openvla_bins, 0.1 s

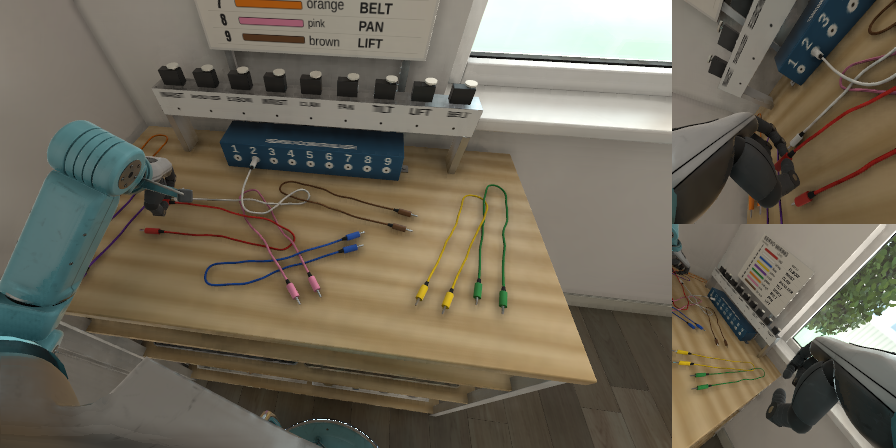R 403 32 224, -11 35 93, -24 -92 31, 10, tips 18 29 107, 18 64 108, 6 43 74. L -330 -36 544, -27 62 74, 15 78 -60, 0, tips 20 -36 106, 21 -57 108, 7 -45 63. Base. Camera 451, 0 -61 -79

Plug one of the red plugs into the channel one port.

128 128 128 128 128 128 26 128 128 128 128 128 128 128 128 128 129 127 128 128 131 132 0 128 128 128 128 128 128 128 128 128 128 128 128
